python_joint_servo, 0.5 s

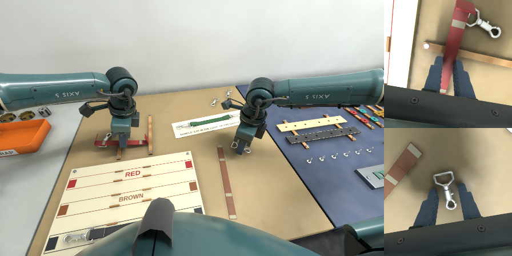R joints 98 53 -114 112 -92 72 7, 417 -233 12, 0 0 -100, 78 -63 0, 32. L joints 95 26 -106 90 -92 89 -25, 485 148 38, -1 25 -97, 100 2 0, 18. Torso joints 317. Base. Camera 109 -14 446, 69 -12 -71, -16 -99 0
right.servo_j([1.714, 0.925, -1.985, 1.958, -1.605, 1.260, 0.128])
right.gripper.move(0.032)
left.servo_j([1.656, 0.451, -1.854, 1.572, -1.598, 1.555, -0.432])
left.gripper.move(0.018)
torso.move(0.317)
base.move(0.000, 0.000, 0.000)

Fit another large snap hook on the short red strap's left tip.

right.servo_j([1.712, 0.925, -1.986, 1.959, -1.608, 1.257, 0.131])
left.servo_j([1.653, 0.655, -1.793, 1.951, -1.575, 1.399, -0.258])
left.gripper.move(0.000)
